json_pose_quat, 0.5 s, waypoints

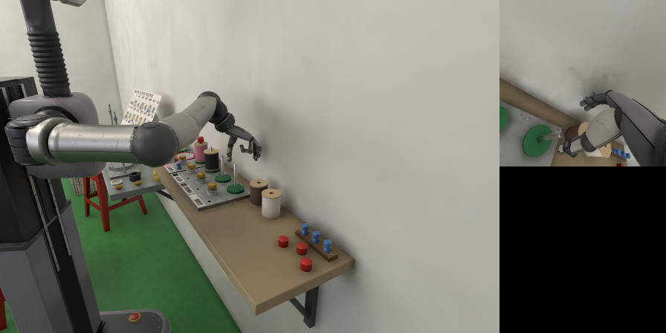R 533 61 128, 0 1 -100, 99 11 0, 69, tips 13 -2 104, 20 80 106, 5 80 105, -8 34 55. Base. Camera 491 -835 462, 7 92 -38, 100 -7 -1
{"arm": {"position": [0.533, 0.061, 0.128], "rotation": [0.002, -0.668, -0.744, -0.004], "gripper": 0.069, "thumb": [0.013, -0.002, 0.104], "index": [0.020, 0.080, 0.106], "middle": [0.005, 0.080, 0.105], "ring": [-0.008, 0.034, 0.055]}, "base": [0.000, 0.000, 0.000]}

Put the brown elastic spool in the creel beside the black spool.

{"arm": {"position": [0.578, -0.008, 0.088], "rotation": [0.002, -0.734, -0.679, -0.002], "index": [0.020, 0.080, 0.105], "middle": [0.005, 0.081, 0.105]}}
